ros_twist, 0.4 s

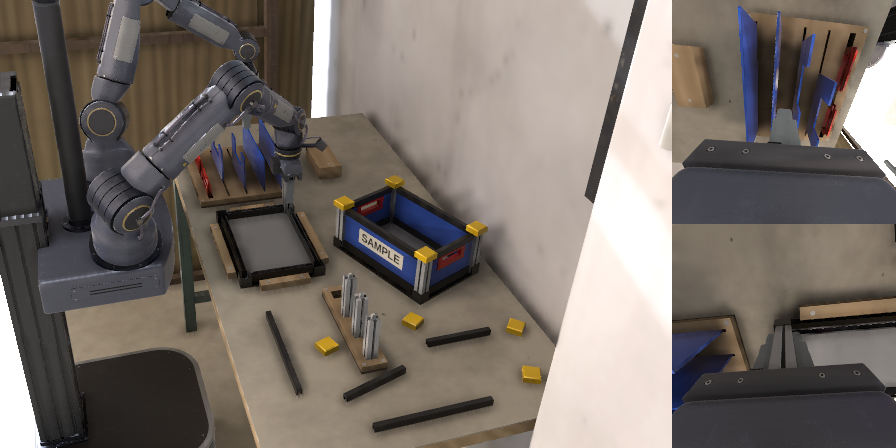R 494 50 37, 0 0 -100, -1 -100 0, 24. L 438 278 147, 0 0 -100, -100 0 0, 0. Base. Camera 6 -1636 1086, 29 79 -54, 95 -32 4

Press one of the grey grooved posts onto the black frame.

right_twist: {linear: {x: 0.003, y: 0.001, z: 0.019}, angular: {x: 0.00, y: 0.00, z: 0.00}}
right_gripper: {position: 0.000}
left_twist: {linear: {x: 0.001, y: 0.000, z: 0.000}, angular: {x: 0.00, y: 0.00, z: 0.00}}
left_gripper: {position: 0.000}
cmd_vel: {linear: {x: 0.000, y: 0.000}, angular: {z: 0.000}}
